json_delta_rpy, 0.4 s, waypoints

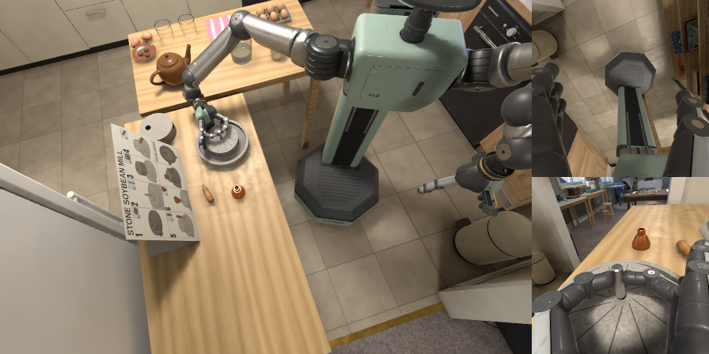R 218 -598 89, 74 67 -12, 67 -74 -1, 6, tips 0 -15 128, 23 84 143, 0 9 130, -23 78 145. L 465 137 340, 0 0 -100, 0 -100 0, 126, tips 0 76 145, 23 -74 147, 0 -74 147, -23 -74 147. Base. Camera 802 -284 1065, -40 -10 -91, -15 99 -4

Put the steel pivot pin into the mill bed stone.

{"right": {"position": {"x": 2.1, "y": -0.1, "z": -10.9}, "rotation": {"roll": -0.8, "pitch": 0.9, "yaw": 0.0}, "grip": 0.00, "thumb": {"thumb_x": 0.0, "thumb_y": 4.5, "thumb_z": -2.1}, "index": {"index_x": 0.0, "index_y": 4.9, "index_z": -3.7}, "middle": {"middle_x": 0.0, "middle_y": -7.8, "middle_z": -4.2}, "ring": {"ring_x": 0.0, "ring_y": -0.2, "ring_z": 0.1}}, "left": {"position": {"x": 0.0, "y": -0.1, "z": 0.0}}, "base": {"forward": 0.0, "left": 0.1, "turn_left": 0.0}}
